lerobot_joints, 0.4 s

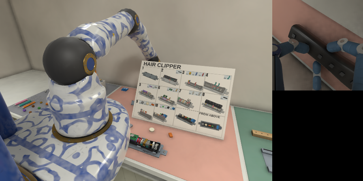R joints -6 71 -10 65 -24 48 -70, 639 -103 22, -1 -45 -89, 0 89 -45, 40, tips 0 -27 131, 26 13 132, -26 13 132. Torso joints 579. Base. Camera -179 -282 467, 81 40 -44, 43 -90 -2
{"j1.pos": -6.3, "j2.pos": 71.2, "j3.pos": -9.8, "j4.pos": 65.3, "j5.pos": -24.0, "j6.pos": 48.2, "j7.pos": -70.1, "grip.pos": 28, "thumb_x.pos": 0.0, "thumb_y.pos": -26.6, "thumb_z.pos": 130.9, "index_x.pos": 25.7, "index_y.pos": 13.0, "index_z.pos": 132.0, "middle_x.pos": -26.0, "middle_y.pos": 13.1, "middle_z.pos": 131.9, "t1.pos": 579.2, "forward.pos": 0.0, "left.pos": 0.0, "turn_left.pos": 0.0}

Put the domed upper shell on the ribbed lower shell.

{"j1.pos": -5.5, "j2.pos": 60.0, "j3.pos": -8.4, "j4.pos": 73.3, "j5.pos": -27.2, "j6.pos": 46.8, "j7.pos": -78.7, "grip.pos": 18, "thumb_x.pos": 0.0, "thumb_y.pos": -26.6, "thumb_z.pos": 130.6, "index_x.pos": 20.7, "index_y.pos": 11.9, "index_z.pos": 130.0, "middle_x.pos": -21.0, "middle_y.pos": 12.0, "middle_z.pos": 129.9, "t1.pos": 579.3, "forward.pos": -0.1, "left.pos": 0.1, "turn_left.pos": 0.0}
